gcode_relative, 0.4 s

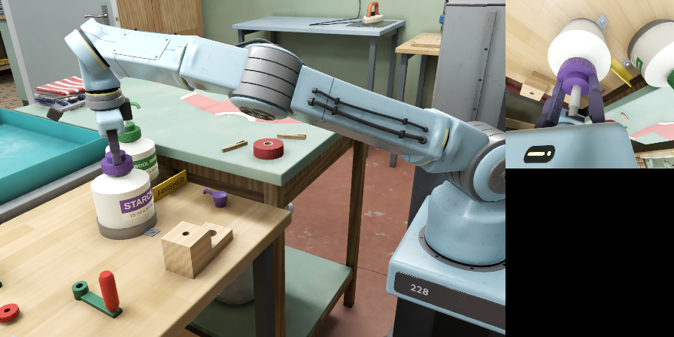R 348 -610 159, 0 0 -100, -58 -82 0, 37. Base. Camera 844 51 475, -75 -51 -43, -55 84 -4

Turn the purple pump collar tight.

G91 G1 X-6.9 Y12.0 Z-0.5 A0.3 B0.4 C-42.9 S0.0
